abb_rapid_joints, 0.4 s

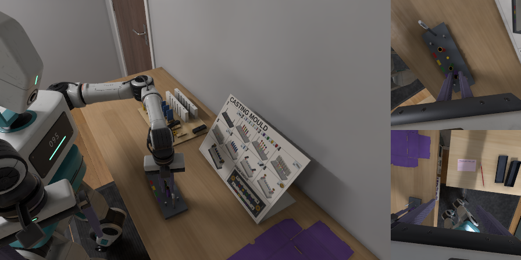R joints 144 62 -102 110 -52 115 -71, 320 -300 313, 0 0 -100, -82 -57 0, 128. L joints 94 14 -91 85 -86 92 -9, 469 22 70, -1 2 -100, 98 18 0, 19. Torso joints 330. Base. Camera 599 -490 822, -4 74 -67, 100 6 0
T_ROB_R: MoveAbsJ [144.1,61.9,-101.5,109.6,-52.3,115.0,-71.3], vmax, fine, tool0;
T_ROB_R: g_MoveTo 128.0;
T_ROB_L: MoveAbsJ [93.7,13.5,-90.6,84.7,-86.4,91.9,-8.7], vmax, fine, tool0;
T_ROB_L: g_MoveTo 19.0;
Set_torso [330.3];
Set_base [0.0,0.0,0.0];

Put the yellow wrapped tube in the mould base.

T_ROB_R: MoveAbsJ [144.1,61.8,-101.5,109.6,-52.2,115.0,-71.2], vmax, fine, tool0;
T_ROB_L: MoveAbsJ [96.2,18.2,-88.8,87.5,-84.3,94.7,-10.4], vmax, fine, tool0;
T_ROB_L: g_MoveTo 24.0;
Set_base [0.1,0.0,0.0];
